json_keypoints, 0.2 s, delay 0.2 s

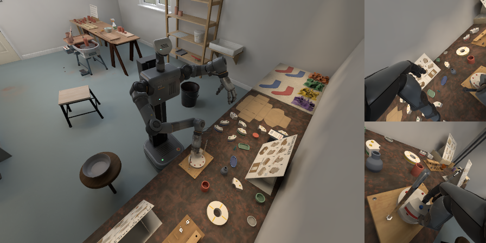R 537 -20 835, 2 -2 -100, 60 -80 3, 15, tips 16 24 123, 25 67 125, 6 45 63, -14 43 56. L 510 200 1239, 0 0 -100, -100 0 0, 96, tips 17 13 122, 29 -106 123, 6 -107 125, -18 -107 121. Base. Camera 958 -566 1859, -52 46 -72, 63 77 4
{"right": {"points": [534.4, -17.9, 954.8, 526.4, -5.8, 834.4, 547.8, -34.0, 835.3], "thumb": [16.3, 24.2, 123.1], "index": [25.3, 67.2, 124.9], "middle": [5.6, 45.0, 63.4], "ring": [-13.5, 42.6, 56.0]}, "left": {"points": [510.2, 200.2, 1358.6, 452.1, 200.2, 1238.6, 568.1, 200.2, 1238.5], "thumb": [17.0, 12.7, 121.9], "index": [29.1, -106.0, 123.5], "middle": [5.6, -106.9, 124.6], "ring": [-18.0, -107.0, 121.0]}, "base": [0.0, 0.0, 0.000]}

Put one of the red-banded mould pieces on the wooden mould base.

{"right": {"points": [533.5, -16.0, 938.5, 531.1, -10.6, 818.2, 543.7, -26.4, 819.0], "thumb": [21.3, 46.2, 117.1], "index": [23.4, 44.2, 116.9], "middle": [5.6, 45.0, 64.1], "ring": [-13.4, 42.6, 56.0]}, "left": {"points": [510.0, 200.2, 1358.7, 451.9, 200.1, 1238.7, 567.9, 200.1, 1238.7]}}
